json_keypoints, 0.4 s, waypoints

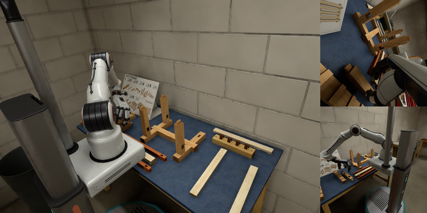R 358 383 75, -51 -2 -86, 2 -100 1, 48, tips 22 32 176, 34 101 178, 9 101 178, -14 57 94, -31 55 84. Base. Camera -234 -681 804, 60 64 -47, 69 -72 -10
{"arm": {"points": [419.3, 384.6, 178.4, 357.2, 416.4, 75.1, 358.8, 348.6, 75.5], "thumb": [21.5, 31.7, 176.3], "index": [34.0, 100.7, 177.8], "middle": [9.5, 101.1, 177.8], "ring": [-13.8, 56.9, 93.9], "little": [-30.6, 55.2, 84.4]}, "base": [0.0, 0.0, 0.000]}

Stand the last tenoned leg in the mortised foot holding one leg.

{"arm": {"points": [419.4, 387.1, 134.5, 358.2, 419.4, 30.7, 360.2, 351.0, 30.8], "thumb": [21.7, 30.8, 176.3], "index": [33.9, 101.3, 177.8], "middle": [9.4, 101.7, 177.9], "ring": [-13.9, 56.9, 93.9], "little": [-30.3, 55.1, 84.4]}}
